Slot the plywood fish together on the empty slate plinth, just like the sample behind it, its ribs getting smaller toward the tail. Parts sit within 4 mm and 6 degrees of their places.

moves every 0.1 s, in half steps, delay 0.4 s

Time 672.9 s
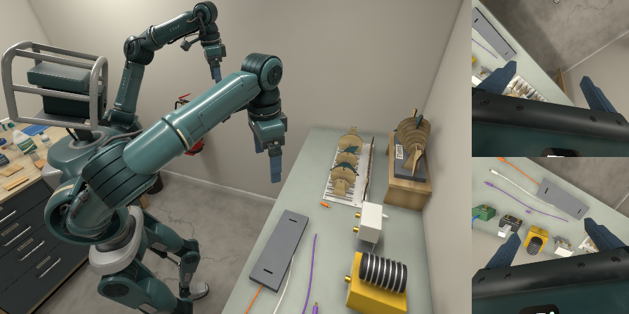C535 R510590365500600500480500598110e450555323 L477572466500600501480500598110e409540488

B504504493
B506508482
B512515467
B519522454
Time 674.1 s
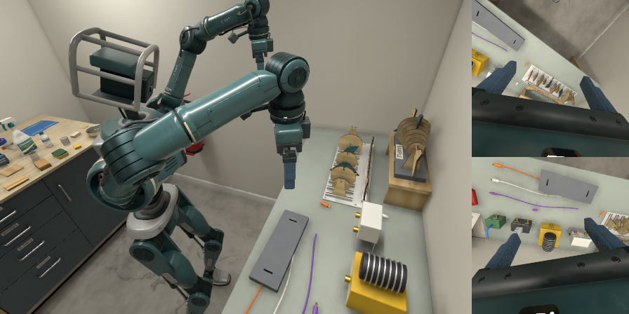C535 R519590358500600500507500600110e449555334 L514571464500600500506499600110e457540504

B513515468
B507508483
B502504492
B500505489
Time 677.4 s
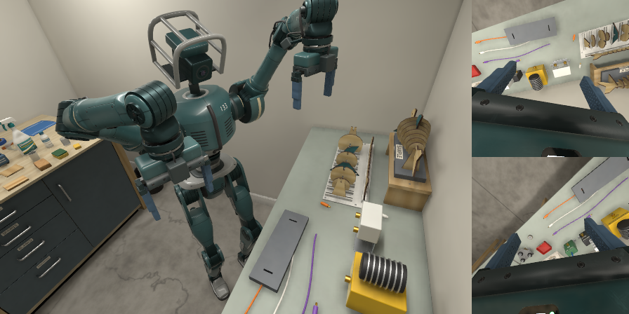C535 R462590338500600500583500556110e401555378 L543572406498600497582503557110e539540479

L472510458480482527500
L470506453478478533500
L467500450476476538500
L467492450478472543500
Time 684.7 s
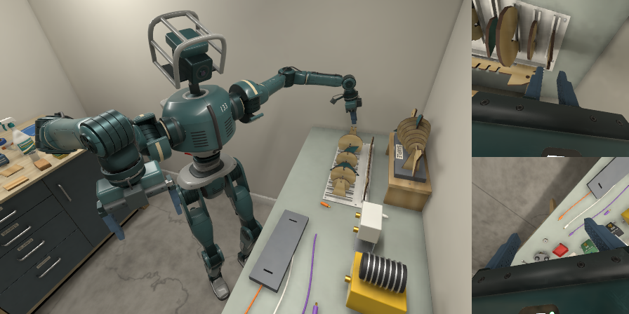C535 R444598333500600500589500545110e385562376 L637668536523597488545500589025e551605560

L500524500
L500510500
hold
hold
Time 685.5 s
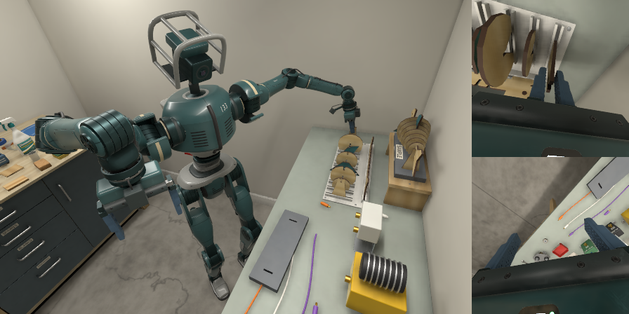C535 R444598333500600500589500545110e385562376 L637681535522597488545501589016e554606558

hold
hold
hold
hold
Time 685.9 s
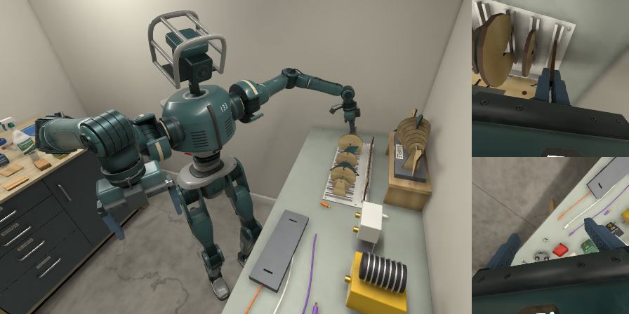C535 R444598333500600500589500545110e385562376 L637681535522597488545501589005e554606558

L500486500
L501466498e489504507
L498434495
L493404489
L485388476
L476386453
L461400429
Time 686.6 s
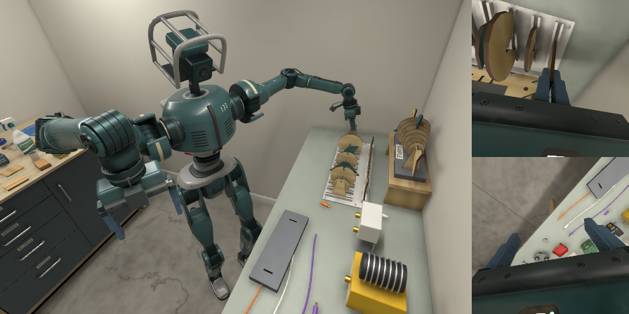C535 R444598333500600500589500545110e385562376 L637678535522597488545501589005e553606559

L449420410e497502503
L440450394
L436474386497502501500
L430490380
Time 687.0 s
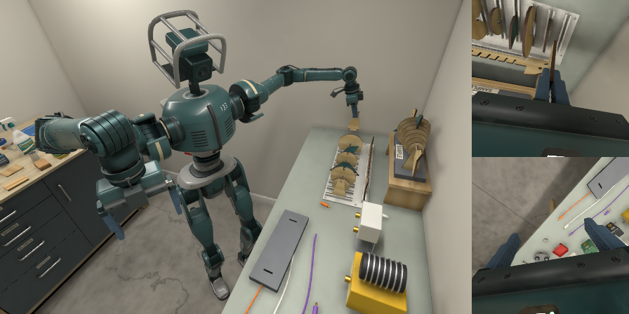C535 R444598333500600500589500545110e385561376 L633653528522597488545500589005e550604562

L427500381
L427506381500502500500
L427508381
L425510382497502501500
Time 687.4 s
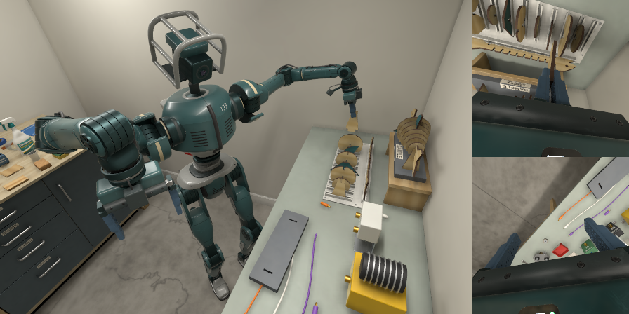C535 R444598333500600500589500545110e385562376 L620643506523597488546500589005e550604561

L424510386497502501500
L423512388499502502500
L423514388499502502500
L424514386
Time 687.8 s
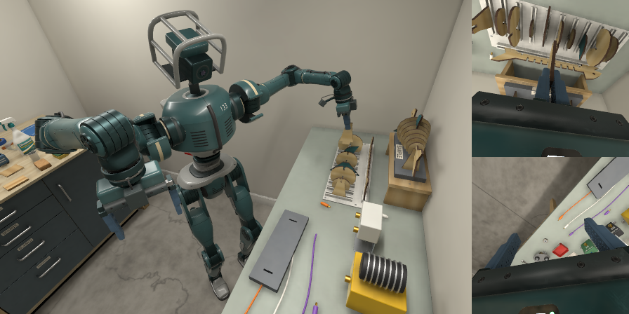C535 R444598333500600500589500545110e385562376 L604644482523597489546500589005e556603556

Re500500500 L422514390499502502500e551508397
L420514391e546506387
L418514390498504499500e537506377
L419516393e526508371
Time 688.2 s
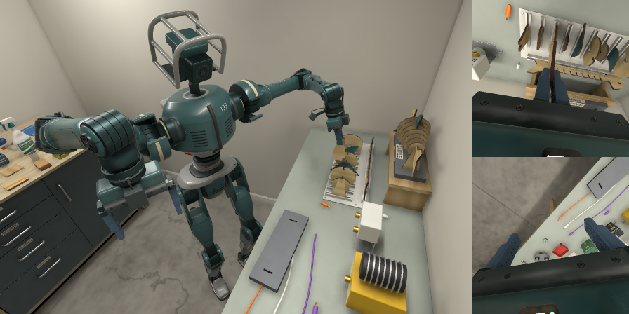C535 R444598333500600500589500545110e385562376 L587647458522597488547500588005e568604542

L419516393e515508367
L417516392e501508358
L415516394499502502500e489506363
L414514395
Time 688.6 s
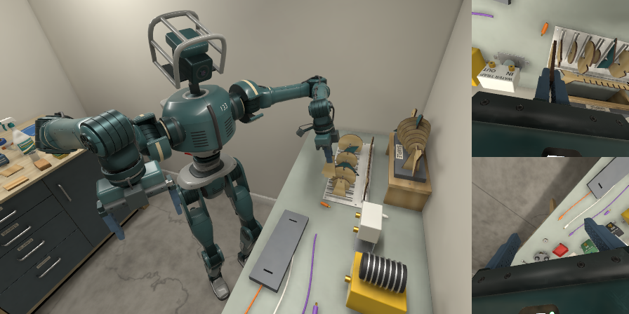C535 R444598333500600500589500545110e385562376 L570650435522597488549500587005e578606517

L413512397500502500500
L413512397500502500500
L413510397
L413510399497502501500
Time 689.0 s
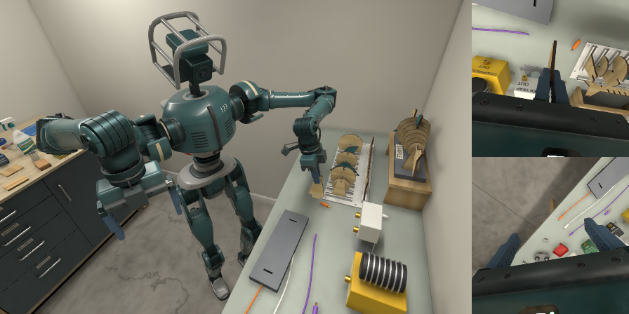C535 R444598332500600500589500545110e385562376 L552653412522597488549500587005e579607488

L412508401e423500399
L412506401498502499500e414494406
L410506400e401494408
L413508404e396500421
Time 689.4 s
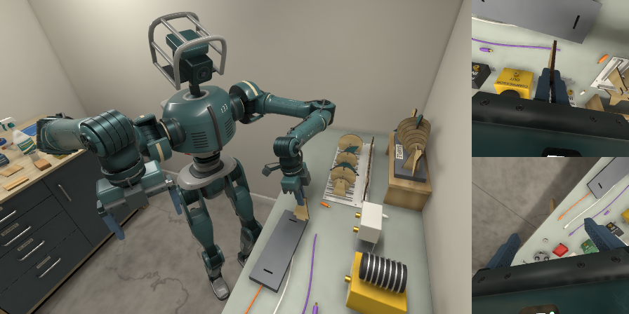C535 R444598333500600500589500545110e385562376 L534656390522597488550499587005e568609461

L421508413e397500436
L440524436e418506456
L465544460
L488546481
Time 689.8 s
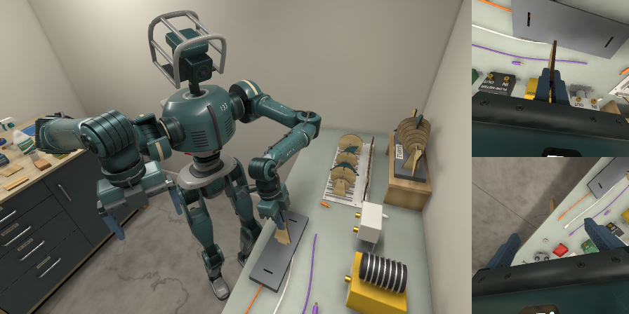C535 R444598333500600500589500545110e385562376 L514658370523597488551499586005e550608439

L498536493
L503518499
hold
L500500500
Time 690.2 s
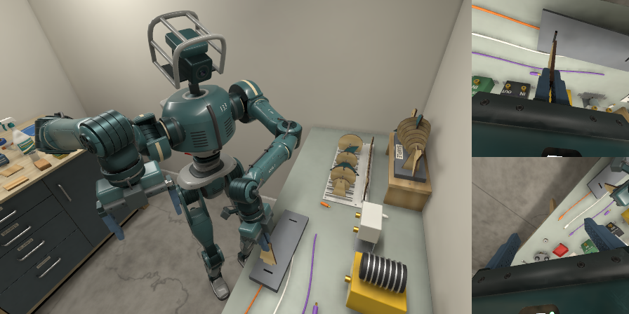C535 R444598333500600500589500545110e385562376 L503664358522597487551499586005e531610429

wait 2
L499504504
L499510510
L499512510502502501500
L499510510
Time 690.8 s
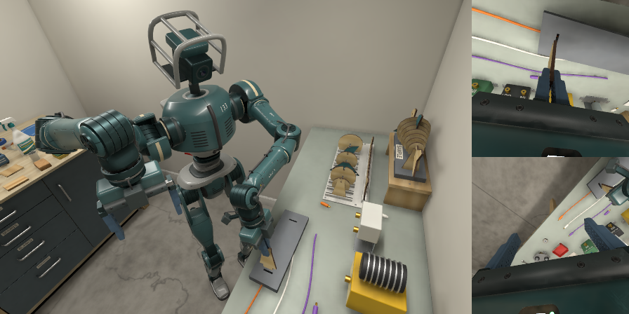C535 R444598333500600500589500545110e385562376 L503667357522597487551500586005e531613429

L500508506
hold
L500500500
hold
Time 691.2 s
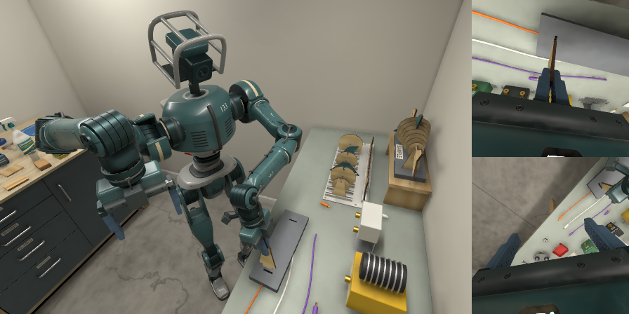C535 R444598333500600500589500545110e385562376 L502669359522597487551500586005e532614429

hold
hold
L500502500
L500506500
L500510500
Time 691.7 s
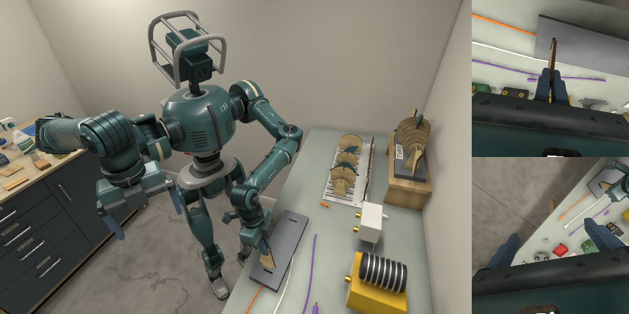C535 R444598333500600500589500545110e385562376 L502670359522597487552500586005e532615430

L500512500
L500512500
L500510500
L500510500
L500512500
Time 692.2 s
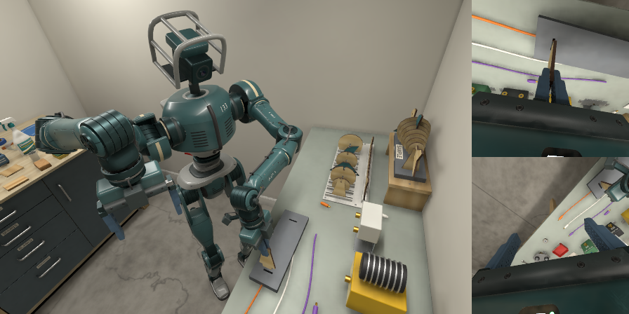C535 R444598333500600500589500545110e385562376 L502671359522597487552500586005e532615430

L500512500
L500512500
L500512500
L500510500
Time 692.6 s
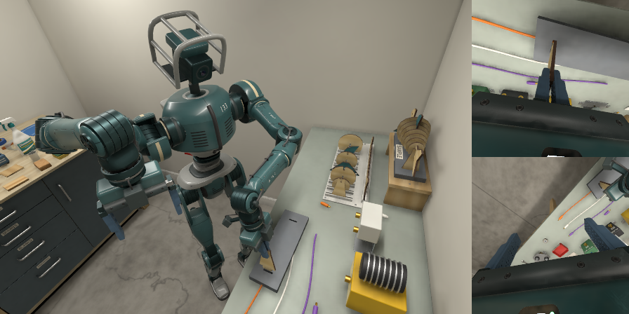C535 R444598333500600500589500545110e385562376 L502673359522597487552500586005e532616430

L500510500
L500512500
L500512500
L499512502
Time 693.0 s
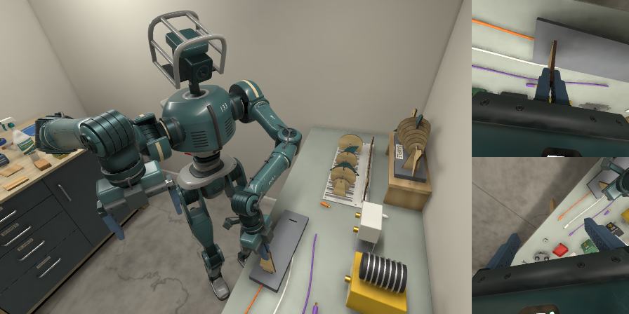C535 R444598333500600500589500545110e385562376 L502676359522597487552500586005e531618430

L499512502
L499510502
L500508500
hold
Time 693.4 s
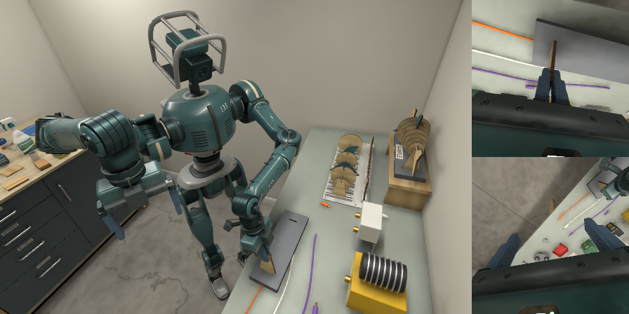C535 R444598333500600500589500545110e385562376 L502678359522597487552500586005e531619430

hold
L500500500500500500519
L500498500
hold
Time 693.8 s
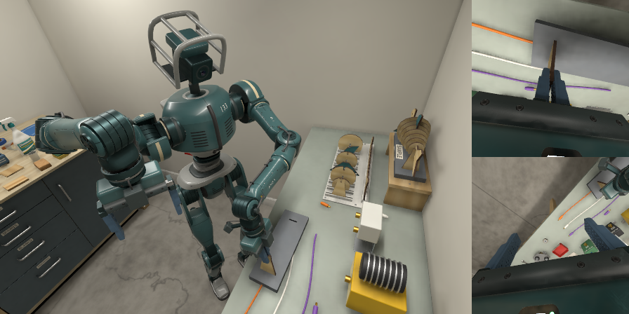C535 R444598333500600500589500545110e385562376 L502680359522597487552500586005e531620430

hold
hold
hold
hold
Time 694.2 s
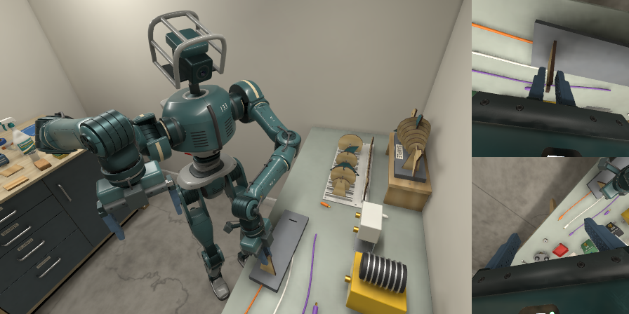C535 R444598333500600500589500545110e385562376 L502680359522597487552500586022e531620430

L500484500
L500464500e505476498
L503434499e508460496
L511412498e511450498
L541408493
L574424490
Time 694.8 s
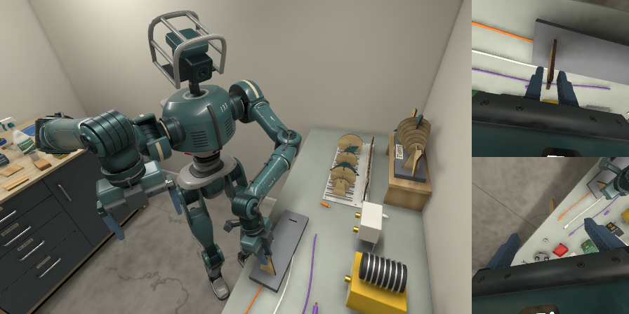C535 R444598333500600500589500545110e385562376 L502678359522597487552500586024e531620430

L606446487
L627466488500498500500
L635484495
L637494504500498500500
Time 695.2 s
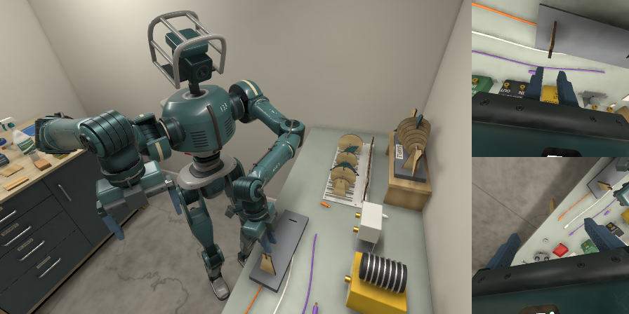C535 R444598333500600500589500545110e385562376 L506662359522597487552500586024e534610430

L637500514e551494535
L632500528500498500500
L630500546499496497500
L620500562
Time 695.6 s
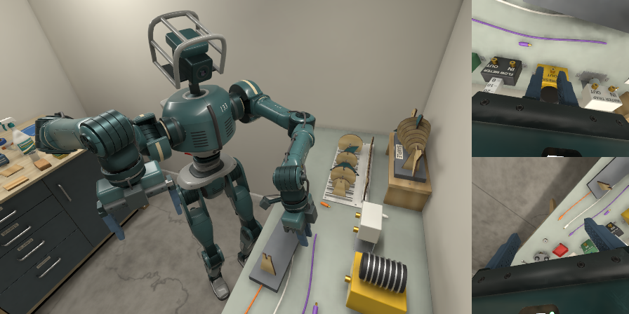C535 R444598333501600500589500545110e385562376 L535654357522597487551500586024e543606435

L610500579500496500500e571500580
L596500595
L578502610500498500500
L562502624500496500500
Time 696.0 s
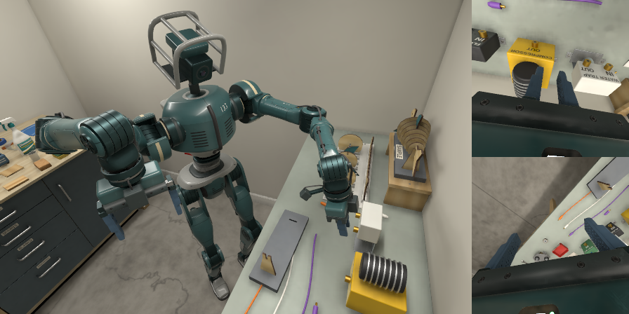C535 R444598333501600500589500545110e385562376 L563654364522597487549500587024e555606444

L541500629
L527500633e538500632
L516500635502498501500e526494632
L507502636
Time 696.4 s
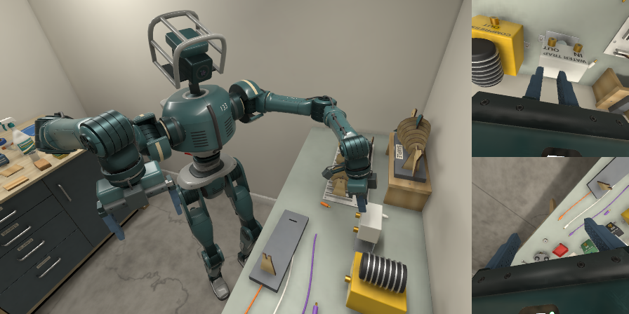C535 R444598333500600500589500545110e385562376 L582654385522597487548500588024e571607464

L498514631
L494530619500498500500
L492552588
L494566553
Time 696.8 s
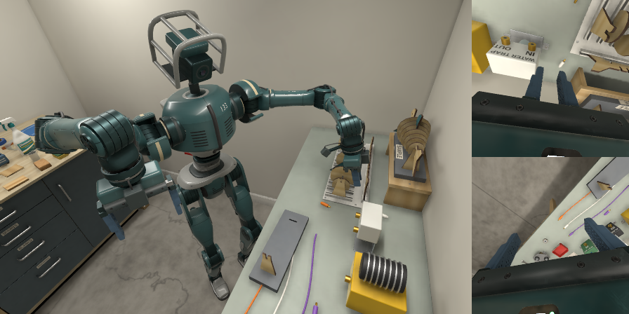C535 R444598333500600500589500545110e385561376 L588654414523597487546501589024e579607492

L496560524
L499542508
L500520500
hold
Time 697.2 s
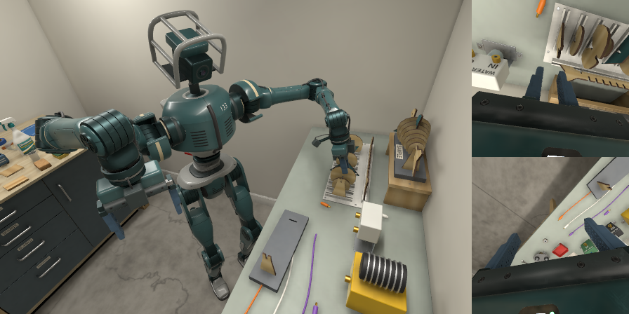C535 R444598333501600500589500545110e385562376 L587662436523596487545501589024e578608517

hold
hold
L500512500
L499524502502500501500
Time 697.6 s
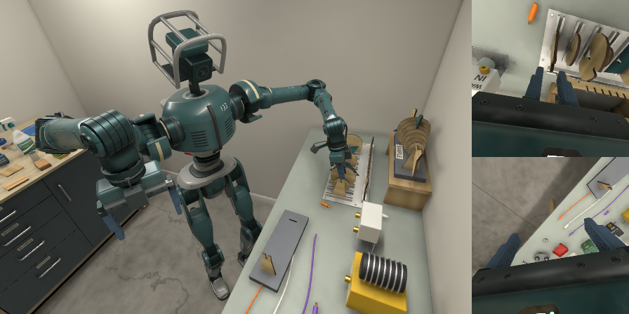C535 R444598333500600500589500545110e385562376 L587670438523597488545501589024e577610520

L499538504
L499546504503502499491
L499542504
L501530504
L501514503
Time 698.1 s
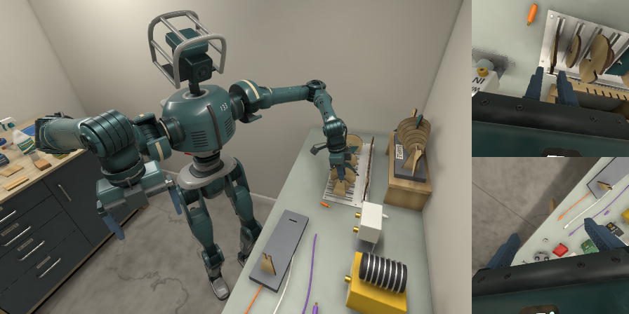C535 R444598333500600500589500545110e385562376 L587672438522597488545501589024e577611520

hold
hold
L500500500500500500485
hold
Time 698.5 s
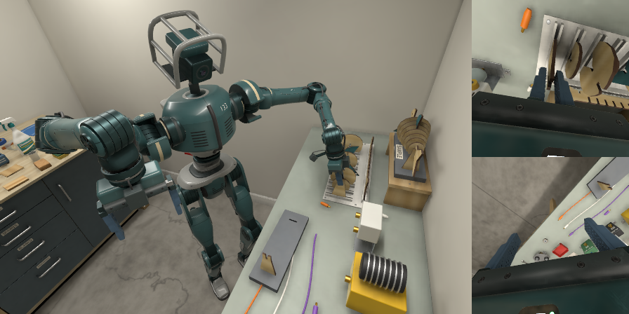C535 R444598333500600500589500545110e385562376 L586680438523597489546499589015e577613519

L500502500
hold
hold
hold
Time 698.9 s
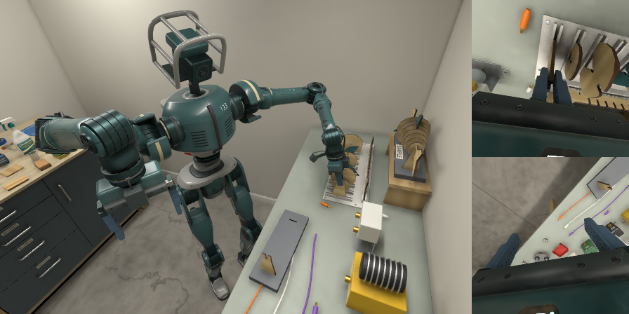C535 R444598333500600500589500545110e385562376 L587681439523597489546499589007e577613519

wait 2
L500486500
L498468499
L489438494e503476499
L474416484e505476487
L447412469
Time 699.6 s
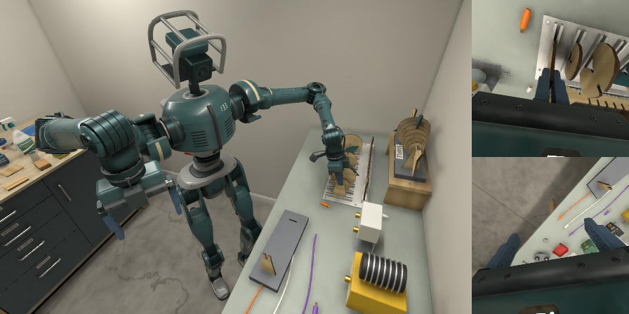C535 R444598333500600500589500545110e385562376 L586681439523597489546499589005e577613519

L420426455
L399450443499504502500
L388472437499506502500
L383490435500506500500e501500388
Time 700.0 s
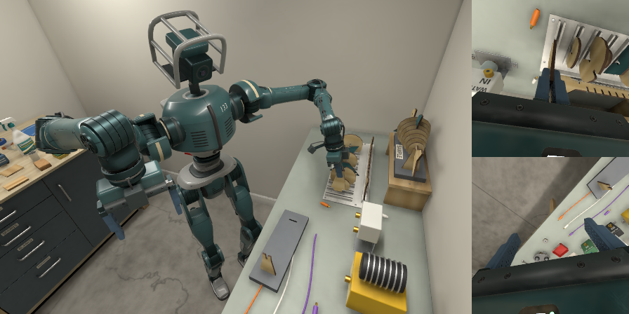C535 R444598333500600500589500545110e385562376 L583667436523597489546499589005e577610519

L385502436500506500500e492502385
L385512436500506500500e481508379
L392522441499504502500e475512390
L416538456
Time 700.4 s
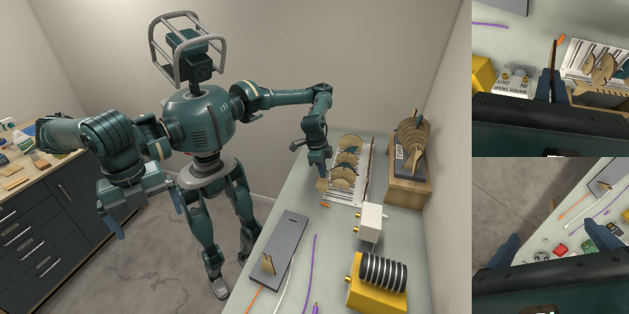C535 R444598333500600500589500545110e385562376 L561657425523597488548499587005e580609503

L447546471
L475546487
L492536497
L500518500
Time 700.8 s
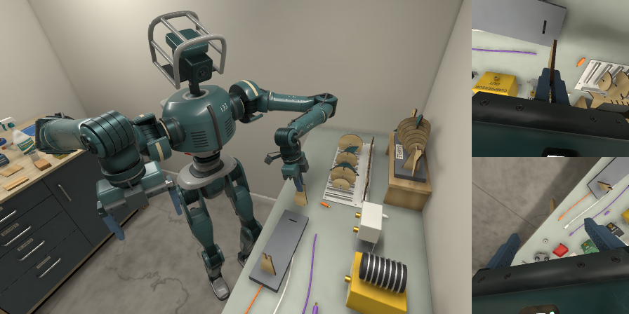C535 R444598332500600500589500545110e385562376 L538660412523597488551499586005e576610478

hold
hold
L500502500
L500504500
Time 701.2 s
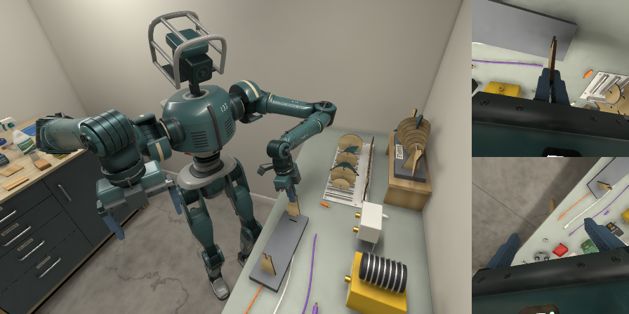C535 R444598333500600500589500545110e385562376 L533669409522597488551499586005e573615471

L500508500
L502510501
L502510501
L500510500
L500512500
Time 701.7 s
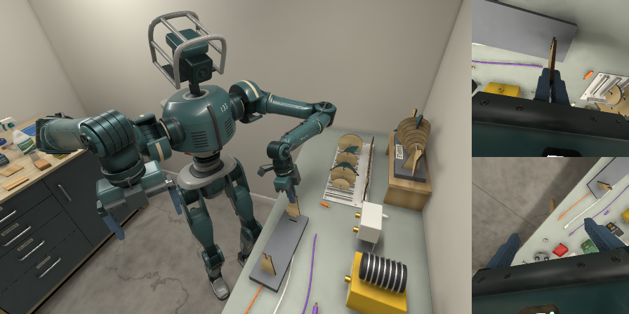C535 R444598333500600500589500545110e385562376 L533670409522597487551499586005e573616471

L500512500
L500510500
L500510500
L500510500
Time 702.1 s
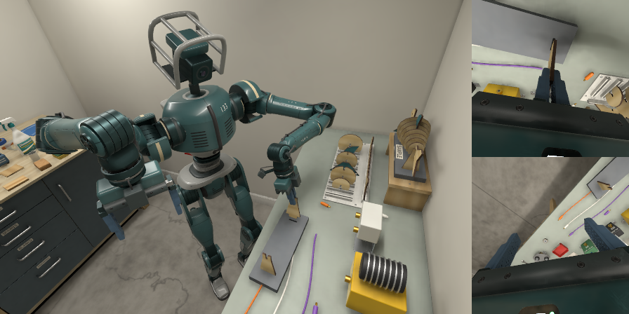C535 R444598333500600500589500545110e385562376 L533672409522597487551499586005e573617471

L500510500
L500512500
L500512500
L500510500
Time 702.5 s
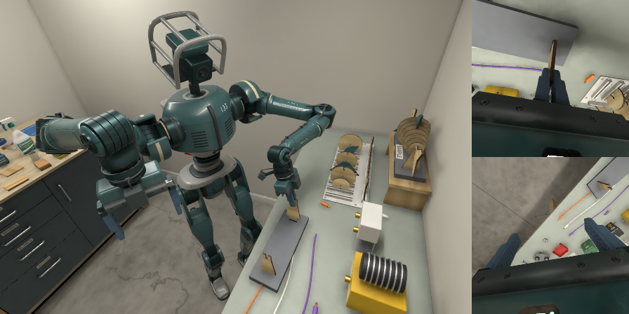C535 R444598333500600500589500545110e385562376 L533674409522597487551499586005e573618471

L500510500500502500500
L500512500
L500512500
L500510500
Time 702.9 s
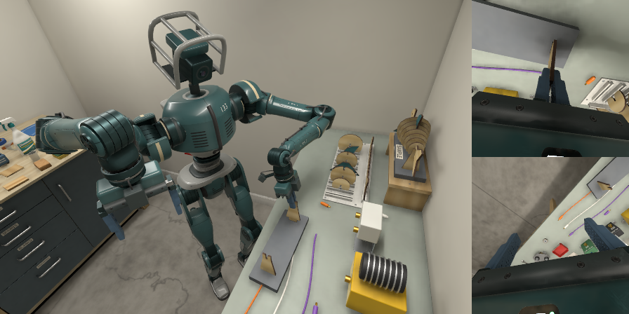C535 R444598333500600500589500545110e385562376 L533677409522597487551499586005e573619471

L500510500
L500510500
hold
hold
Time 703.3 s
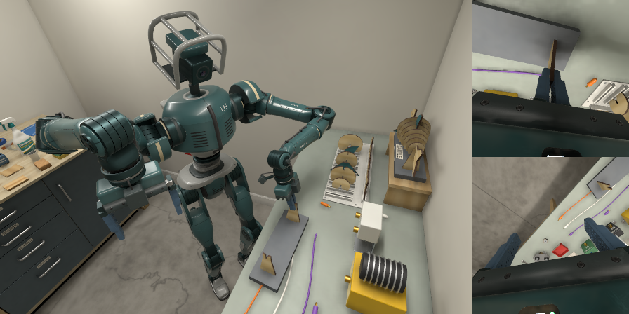C535 R444598333500600500589500545110e385562376 L533679409522597487552500585005e572621472

L500504500500500500500
hold
L500504500500500500519
L500502500
hold
L500500500
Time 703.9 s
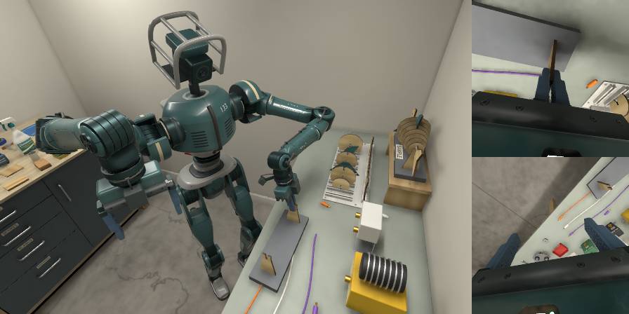C535 R444598333500600500589500545110e385562376 L533680409522597487552499585005e572621472

hold
hold
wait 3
L500486500
L502468501
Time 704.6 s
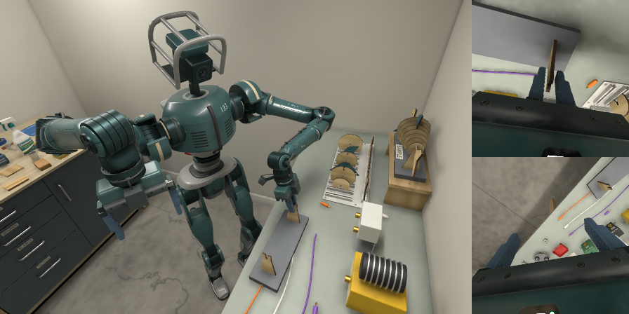C535 R444598333500600500589500545110e385562376 L533680409522597487552499585022e572621471

L503438503e508464503
L510412508e509450505
L533402522
L556408539500502500500
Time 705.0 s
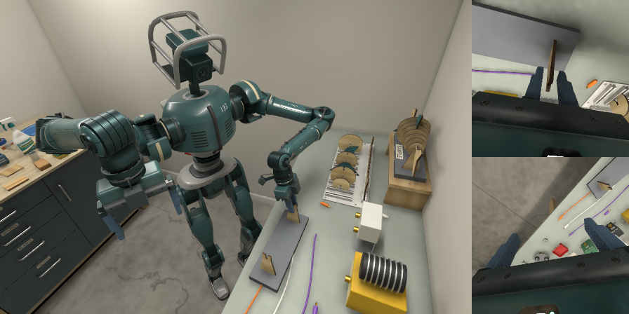C535 R444598333500600500589500545110e385562376 L533679409522597487552499585024e572621472

L578430555502510501500
L593452567503518503500
L599472573505532504500
L602482576505544504500
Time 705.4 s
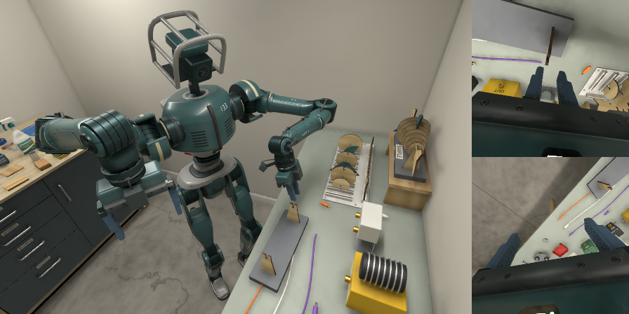C535 R444598332500600500589500545110e385562376 L536663412523597487552499585024e575612475

L599478573507552505500
L597462573509554505500
L592448569509556505500
L592440569509556503500
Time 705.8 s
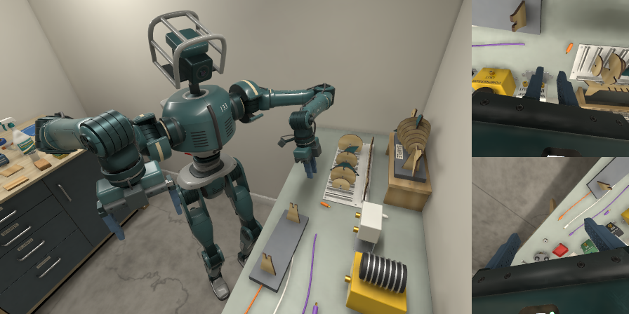C535 R444598333500600500589500545110e385562376 L552652423519597486560500580024e580607499

L592442571510556501500
L592448571510556501500
L597466574510558501500
L601482576511558500500
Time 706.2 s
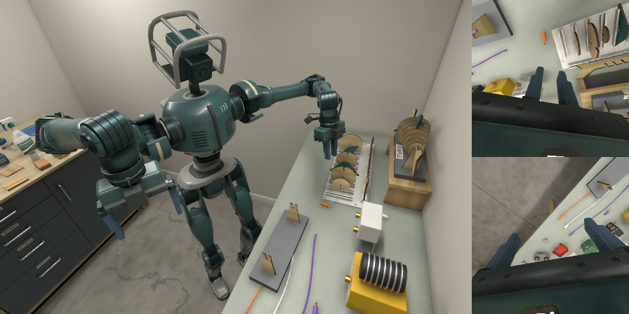C535 R444598333501600500589500545110e385562376 L573645438509598485585500552024e577605522

L604498577513560498500
L606508578512558496500e498496499
L604520577510550495500e499496497
L604528577508540494500e503498492
